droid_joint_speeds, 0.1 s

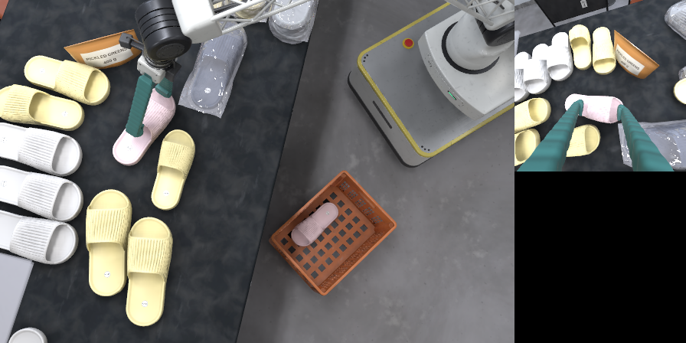R joints 13 38 61 -2 64 -130, 1132 -254 859, 27 -9 -96, -86 -48 -19, 114. Torso joints 142. Camera 1101 251 2092, -10 -16 -98, -86 52 0

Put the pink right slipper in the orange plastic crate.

[0.00, 0.05, 0.03, 0.00, -0.07, 0.01, 0.40, 0.000]
